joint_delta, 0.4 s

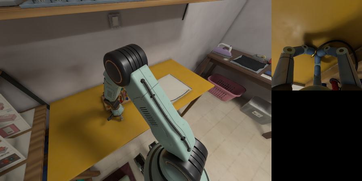R joints -14 35 116 -19 25 36, 399 78 -2, -2 -11 -99, 100 -8 -1, 5, tips 0 -14 131, 7 6 130, -6 7 129. Torso joints 266. Base. Head -34 49. Camera 38 166 713, 55 -37 -75, -56 -83 0

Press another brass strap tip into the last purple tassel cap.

R499485504507510493495t500512493i490489490m508489492 B500500500 E500500
